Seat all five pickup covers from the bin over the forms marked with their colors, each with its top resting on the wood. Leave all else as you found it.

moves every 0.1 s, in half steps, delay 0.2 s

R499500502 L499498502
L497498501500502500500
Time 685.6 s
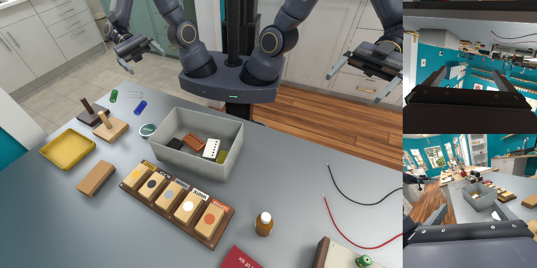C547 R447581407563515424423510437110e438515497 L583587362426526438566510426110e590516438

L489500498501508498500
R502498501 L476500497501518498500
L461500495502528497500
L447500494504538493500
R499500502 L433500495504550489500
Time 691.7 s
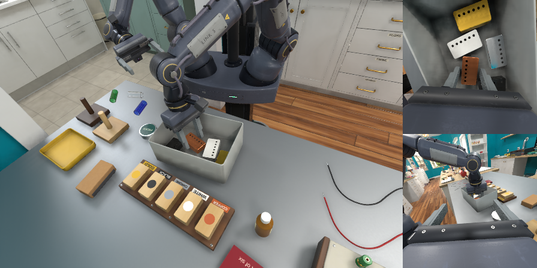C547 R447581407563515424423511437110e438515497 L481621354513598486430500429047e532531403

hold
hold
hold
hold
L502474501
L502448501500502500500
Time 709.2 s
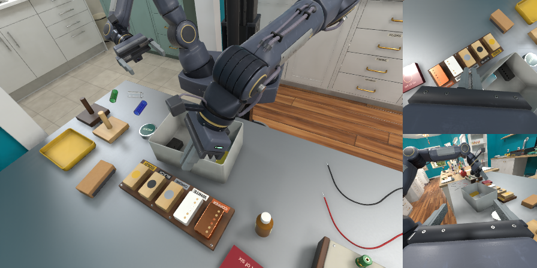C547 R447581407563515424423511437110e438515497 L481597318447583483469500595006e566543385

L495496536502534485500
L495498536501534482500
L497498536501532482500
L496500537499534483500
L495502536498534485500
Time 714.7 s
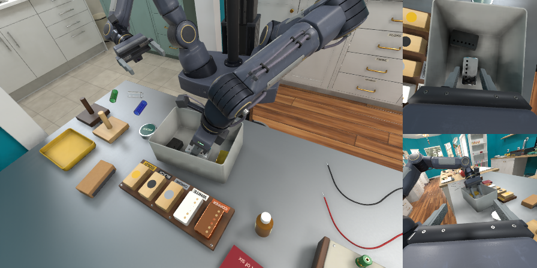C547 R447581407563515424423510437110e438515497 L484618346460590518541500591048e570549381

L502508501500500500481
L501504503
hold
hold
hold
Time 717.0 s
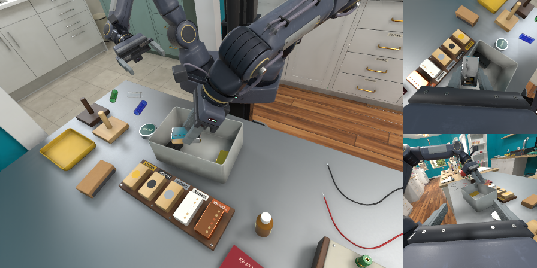C547 R447581407563515424423511438110e438515497 L480593336442581496490498599037e573538390

L483500455500464500500
L482504457502464497500
L482508457503462495500
L482512457504462493500e448508490
L482518459506464494500e444512488
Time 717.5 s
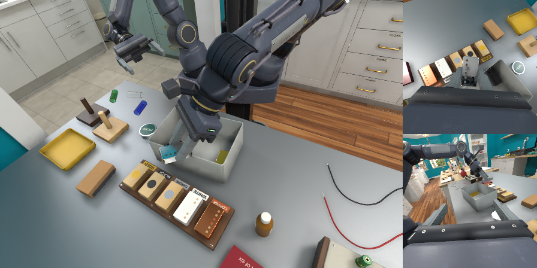C547 R447581407563515424423511438110e438515497 L475594323445580477456495590037e566537390

L486524461506464494500e441514490
L487528467507464492500
L489534472509464493500
L492540479508464495500
L495542485507466497500
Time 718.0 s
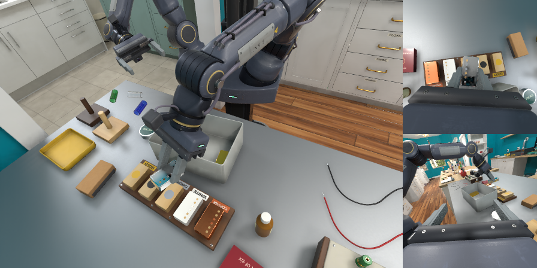C547 R447581407563515424423511438110e438515497 L471601312460585466428494569037e551540388

L499536495504478498500
L500530500
L502516501
L503506502
L503502502
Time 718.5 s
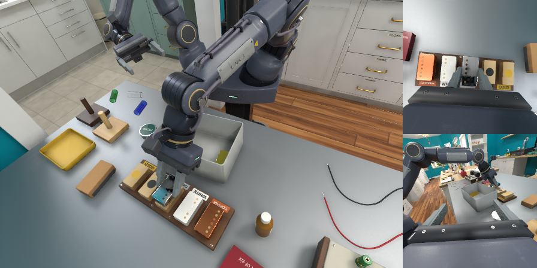C547 R447581407563515424423511438110e438515497 L469611310470588462415494553037e541544386

hold
hold
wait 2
L502504501
L502508501
L502510501
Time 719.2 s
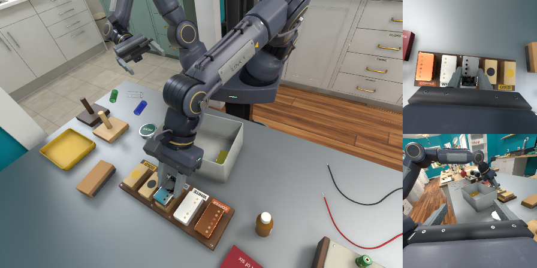C547 R447581407563515424423511438110e438515497 L469612310470588462415494553037e541544386

L501506503
L496504502
L493502500499500497500
L496502500501500491500
L499502502501500487500
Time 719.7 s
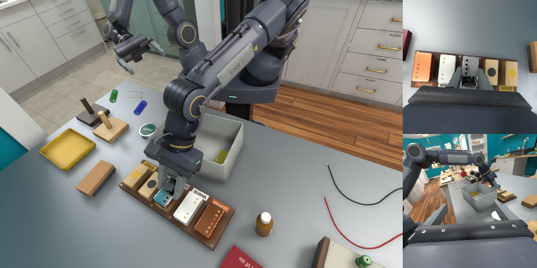C547 R447581407563515424423511437110e438515497 L469614309470588462415494553037e541545386

L501506503499500490500
L502512501
L502514501
L503514502
hold
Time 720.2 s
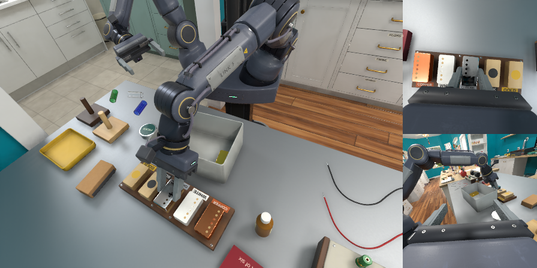C547 R447581407563515424423511437110e438515497 L468616309477590462415500553037e536547386

hold
hold
L501498503500500500510
L502496501500500500509
L502496501
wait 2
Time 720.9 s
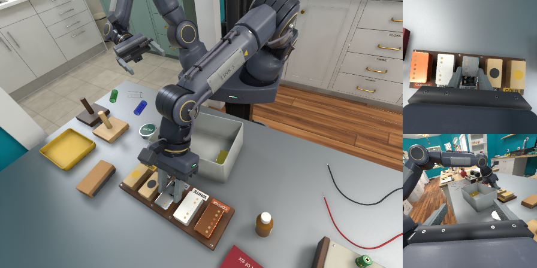C547 R447581407563515424423511437110e438515497 L468618309477590462415500553037e536547386

hold
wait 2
L502486501
L502468504499500502500
L513444510492496505500
L527424518485492510500
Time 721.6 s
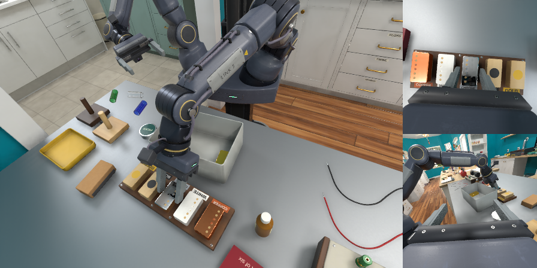C547 R447581407563515424423511437110e438515497 L468617309477590462415500553046e536547386

L544422531479490511500
L560432540479488511462
L569452548489488507500
L573472550503490499500
L569488548517490491500
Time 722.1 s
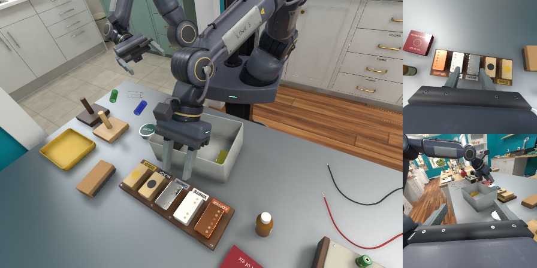C547 R447581407563515424423511437110e438515497 L477599315473581449412500547046e547530398

L566496546529490487500
L561502543534492485500
L558506539533492487500
L541512529527494490500
L524516519518496492500
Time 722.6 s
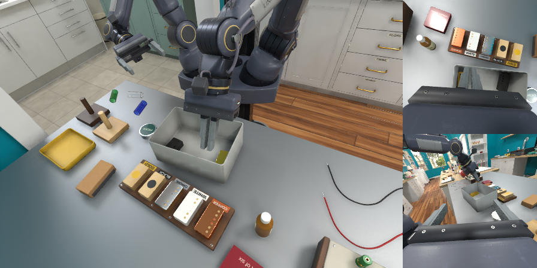C547 R447581407563515424423511437110e438515497 L495595328483590460408500538006e558523406

L509514508510498494500
L505506503
L503500502503500499500
hold
hold
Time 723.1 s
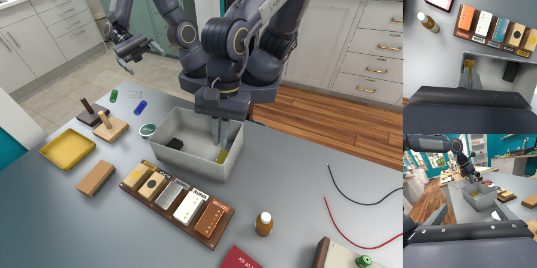C547 R447581407563515424423511438110e438515497 L501599332490596473406500535006e558524405

hold
hold
L501520503
L501544503
L502564501e496514479
L500574500e494518475
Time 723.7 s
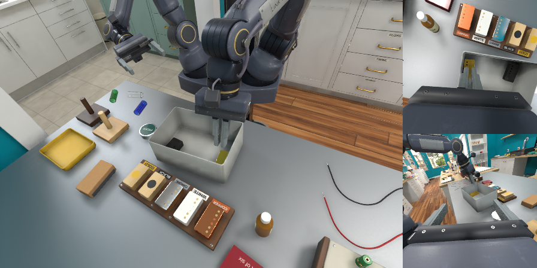C547 R447581407563515424423510437110e438515497 L501600332490596474406500535006e558524404

L500560500
L501542503
L503526502
L501520503
L495510504
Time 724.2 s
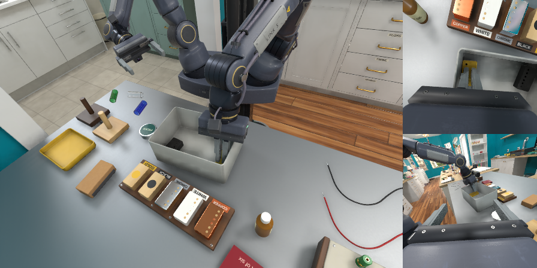C547 R447581407563515424423511438110e438515497 L501617332490596474406500535006e556528399

L488504509
L480504514
L475504518
L474504520
L475504518
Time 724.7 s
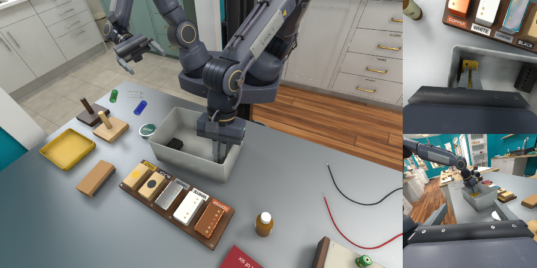C547 R447581407563515424423511438110e438515497 L499619334490596474406500535006e555528399

L482504515
L488502509
L494498506
L497492505500500500540
L501480503500500500540
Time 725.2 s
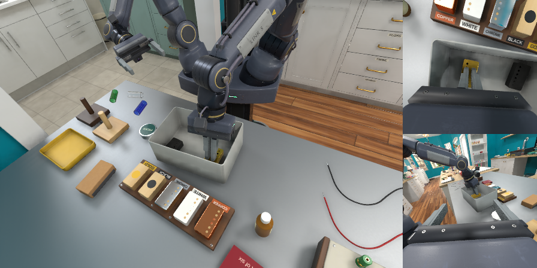C547 R447581407563515424423511437110e438515497 L494619337490596474406500535006e551528400

L503468502499500502540
L504468505491500504540
L507474509483500506540
L507486511482500508530
L507494509482500508500
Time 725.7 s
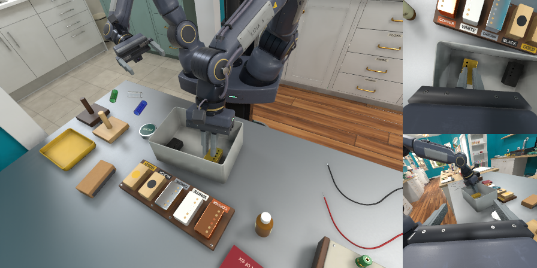C547 R447581407563515424423511437110e438515497 L493614338489595471406500535018e553526402

L504498505488500505500
L502498504495500501500
L503500502497500501500
hold
hold
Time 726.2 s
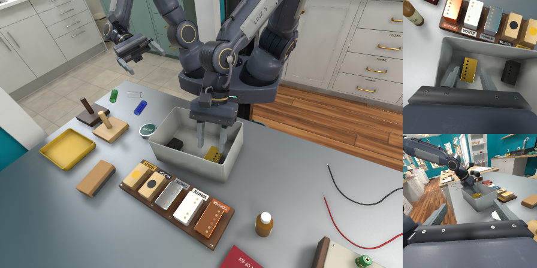C547 R447581407563515424423511437110e438515497 L494612339485590459406500535048e555522408

hold
hold
L502504504509504496500
L505512508520510493500
L507516509525514489500
L507518509525514489500
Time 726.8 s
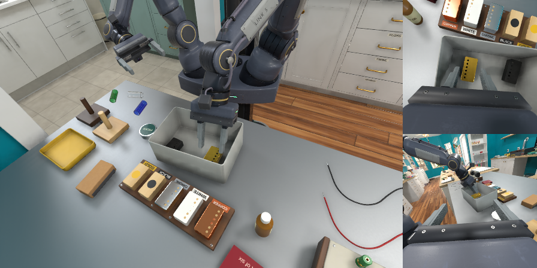C547 R447581407563515424423510437110e438515497 L495613340486592464407500537048e556522408

L504520509521512492500
L503522507516508493500
L502520504508504495500
L503518502
L502512501
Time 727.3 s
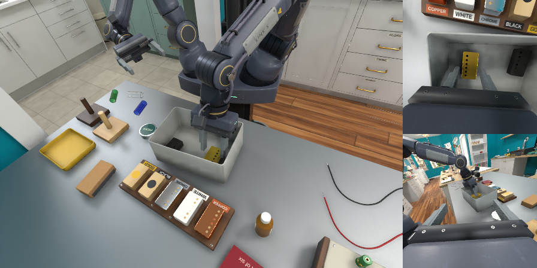C547 R447581407563515424423511438110e438515497 L496619341491598483411500546048e555528399

L502508501500500500481
L502504501
hold
hold
hold
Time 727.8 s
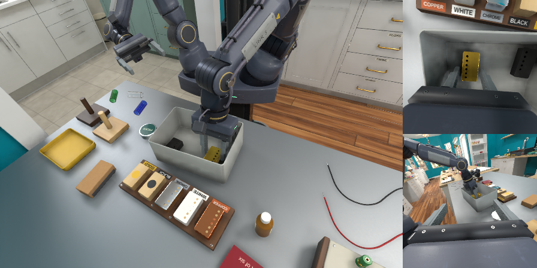C547 R447581407563515424423511438110e438515497 L496621341491598483412500547044e554529398

hold
L502500501500500500491
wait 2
L501476503
L501452503
L499426502495500504500
L496414500489500507500
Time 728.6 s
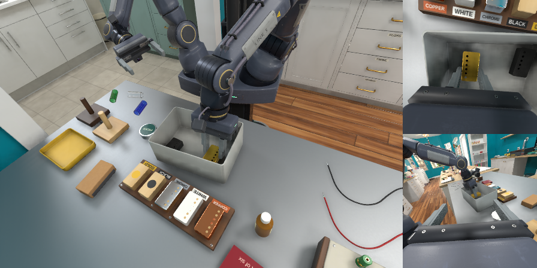C547 R447581407563515424423511437110e438515497 L496618341491598483412500547037e554528399

L488414497479502511500
L476422493472502516500
L458444489471502518500
L439460485470502519500
L430478482470502519500
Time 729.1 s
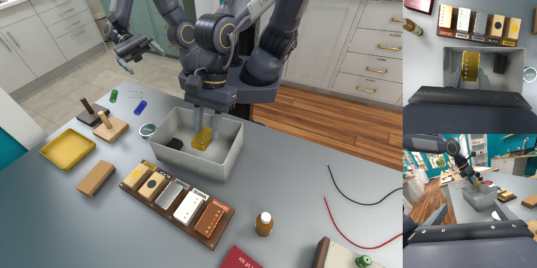C547 R447581407563515424423510437110e438515497 L492597340481592467412499548037e559522408

L426488479473502519500
L420496478
L414502477501502503500
L414510477516504493500e428554441
L420516478526504488500
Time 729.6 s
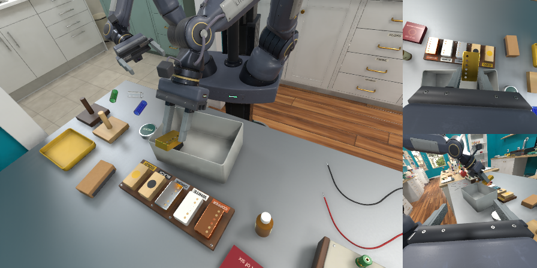C547 R447581407563515424423510438110e438515497 L471593334469581450413497549037e551522409

L432524481529504487500
L439532485526504488500
L450538487523504488500
L466544491521504489500
L476546493520504491500
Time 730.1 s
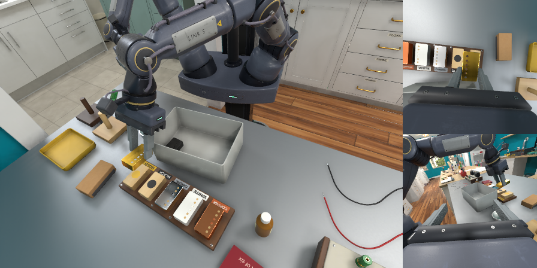C547 R447581407563515424423511438110e438515497 L451600329478594472415495552037e528541394

L489536496
L498526499503500499500
L504512500
L503508502
hold
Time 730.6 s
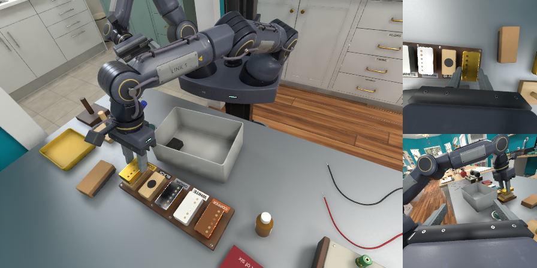C547 R447581407563515424423511438110e438515497 L446611327483597484415494553037e514560390

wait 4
L502498501
hold
L503504502
L503508502
L503508499500498500500
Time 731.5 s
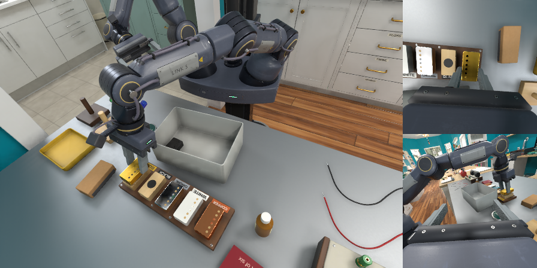C547 R447581407563515424423511437110e438515497 L446612327483597484415494553037e514560389

L502506501
L497504501
L496502500499500497500
L496502500498500492500
L499502502497500489500
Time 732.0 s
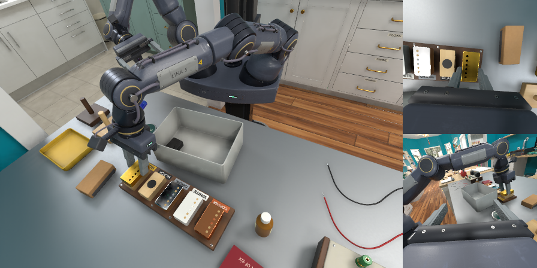C547 R447581407563515424423511437110e438515497 L445614327483597484415494552037e514561389

L502508501498500492500
L502512501
L503514502502500501500
L503514502502500501500
hold
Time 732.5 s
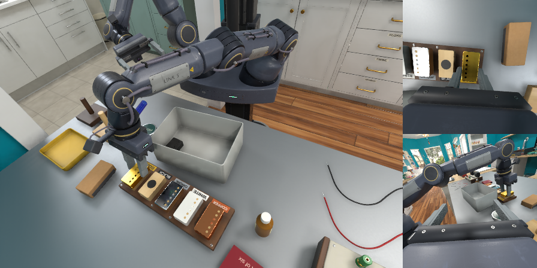C547 R447581407563515424423511437110e438515497 L445616327490598483415500552037e507569391

L502502501
hold
hold
L503498502500500500510
L503496502500500500509
hold
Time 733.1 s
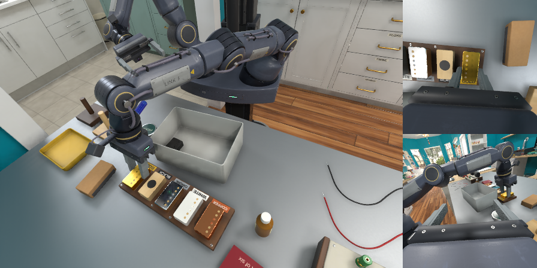C547 R447581407563515424423511438110e438515497 L445618327490598484415500552037e507569390

hold
hold
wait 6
L505486503497500501500
L505474503496500502500
L508464507490500506500
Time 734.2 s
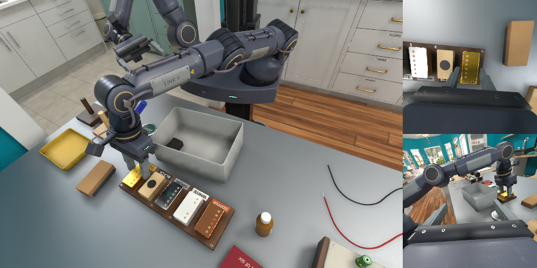C547 R447581407563515424423511437110e438515497 L445617327490598484415500552046e507569390

L512462512485500510500
L519454518480500514500
L523452523475500515462
L527454530474502517500
L527456532474502517500
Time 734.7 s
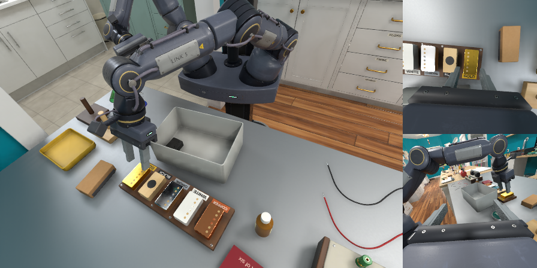C547 R447581407563515424423511437110e438515497 L447608329483595473415500552046e519549393

L533458538488502509500
R502498501 L540462547507502497500
L544476552520500486500
L549492555526500483500
L537506543523502485500
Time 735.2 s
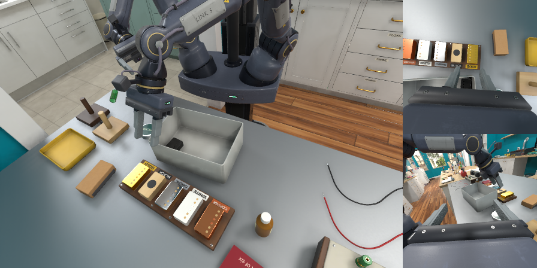C547 R447581407563515424423511437110e438515497 L455597339474588460416500554046e536529403

L521516524516502489500
L510516511511500493500
L504510505
L502504504503500499500
hold
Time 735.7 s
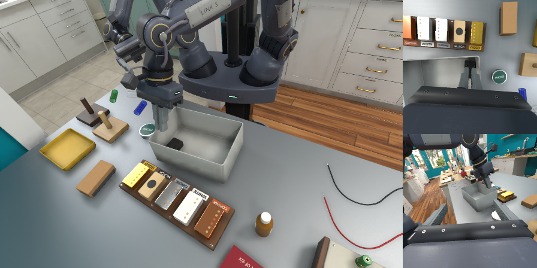C547 R447581407563515424423511437110e438515497 L463598347484596475416500554006e538529403

hold
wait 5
L500498500
hold
hold
L503502502
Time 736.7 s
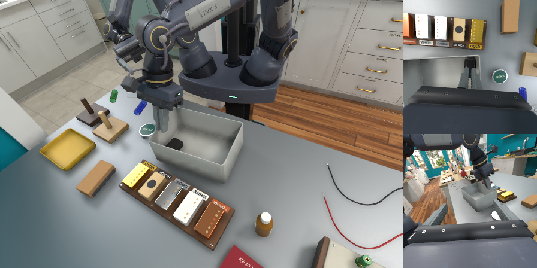C547 R447581407563515424423511437110e438515497 L463599347485596476416500554006e537529402

L502520501
L502540501
L502562501501500498500e495516481
L502574501
L502562501
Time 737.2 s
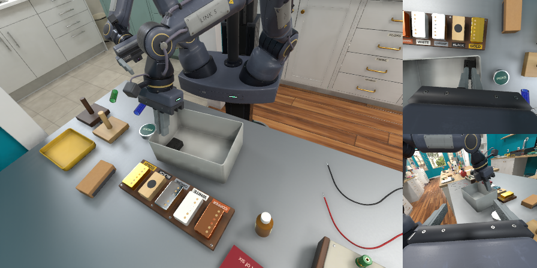C547 R447581407563515424423511437110e438515497 L463603347485596477416500554006e537530402

L502540501
L502524501
L503518502
L507510500
L512502495
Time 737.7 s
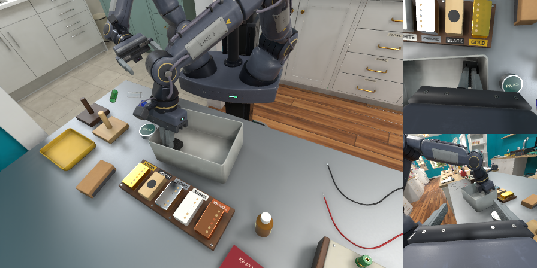C547 R447581407563515424423511438110e438515497 L462618347485596477416500554006e535534398

L521502489
L525502485
L524502486
L523502488
L520502491
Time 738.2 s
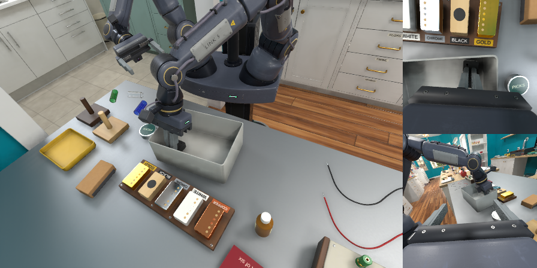C547 R447581407563515424423511437110e438515497 L466619345485596477416500554006e537534397

L515502495
L508498498
L505492499498500499540
L505484503492500505540
L504480509488500509540
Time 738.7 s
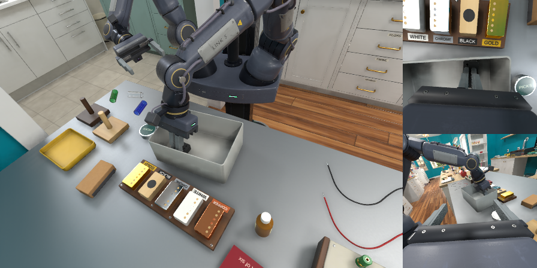C547 R447581407563515424423511437110e438515497 L469619343485596477416500554006e539533396

L505486512484500511538
L505494512482500510500
L504498509486500508500
hold
L502498501499500502500
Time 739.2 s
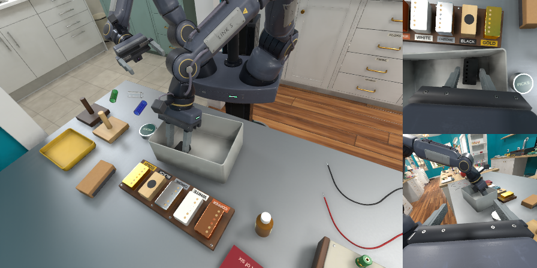C547 R447581407563515424423511437110e438515497 L470616345478591466416500554047e543528402

hold
hold
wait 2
L502508501
L502518501499498502500
L503522502
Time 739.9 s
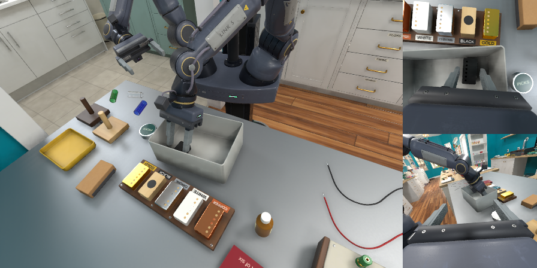C547 R447581407563515424423511437110e438515497 L470616345476590463416500554047e543527403

L501516503
L501512503
L502508501500500500481
L502504501
L502502501
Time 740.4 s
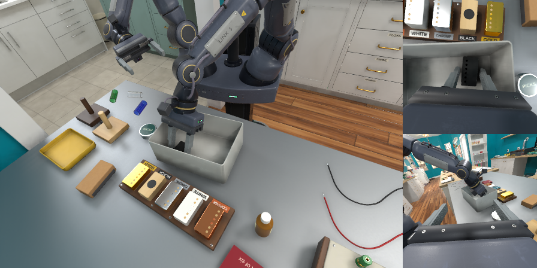C547 R447581407563515424423511438110e438515497 L470621345476590463415500553047e542528402

hold
hold
hold
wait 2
L503478502
L503452502
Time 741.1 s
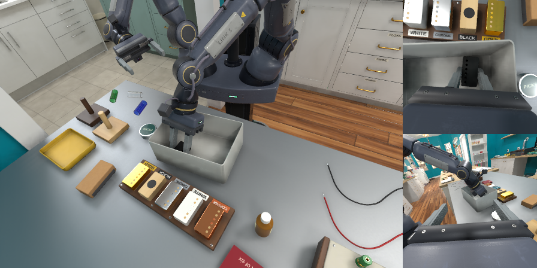C547 R447581407563515424423511437110e438515497 L470622345476590463415500553037e541528402

L502424501
L502408501
L501400503495500504500
L499402497489500507500
L487420471484500511500
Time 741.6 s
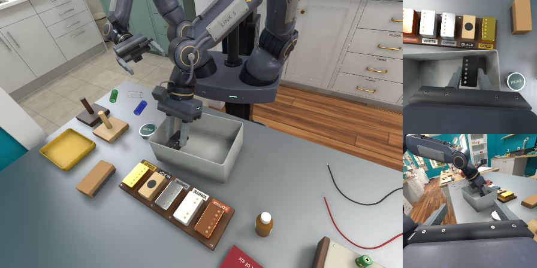C547 R447581407563515424423511437110e438515497 L470607345476590463415500553037e546524406

L474450443482500515500
L468490425485498514500
L464522423491500511500
L467548427503500502500
L472564434514500496500
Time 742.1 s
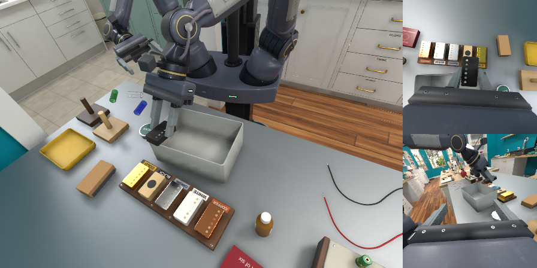C547 R447581407563515424423511438110e438515497 L465591335468581452415498553037e547524407

L478570447517500494500
L483564462515500495500
L491546480509500496500
L499528495
L502512501
